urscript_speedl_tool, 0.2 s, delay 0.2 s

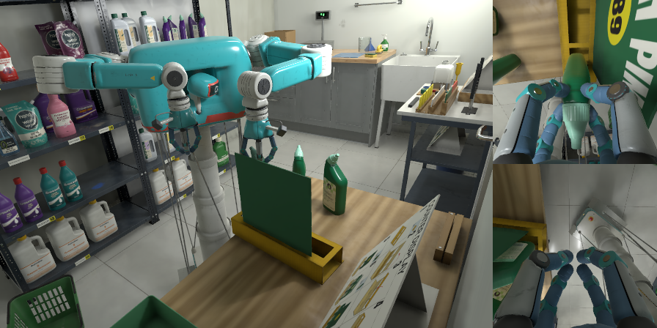R -206 370 873, 0 100 0, -14 0 99, 11, tips 0 -12 123, 12 0 123, 0 12 123, -12 0 123. L 7 401 828, 0 100 0, -2 0 -100, 25, tips 0 18 122, 17 0 122, 0 -20 123, -22 0 123. Base. Camera 666, -4 44 90, 100 8 0

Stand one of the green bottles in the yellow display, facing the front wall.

speedl(in_tool([0.000, 0.000, 0.000, 0.00, 0.00, 0.00]), a=5) # right
rq_move(232) # right
set_thumb([0.000, 0.000, 0.000]) # right
set_index([0.000, 0.000, 0.000]) # right
set_middle([0.000, 0.000, 0.000]) # right
set_ring([0.000, 0.000, 0.000]) # right
speedl(in_tool([-0.002, 0.032, 0.053, 0.00, 0.00, 0.00]), a=5) # left
rq_move(235) # left
set_thumb([0.000, 0.000, 0.000]) # left
set_index([0.000, 0.000, 0.000]) # left
set_middle([0.000, 0.000, 0.000]) # left
set_ring([0.000, 0.000, 0.000]) # left
set_base([0.000, 0.000, 0.00])
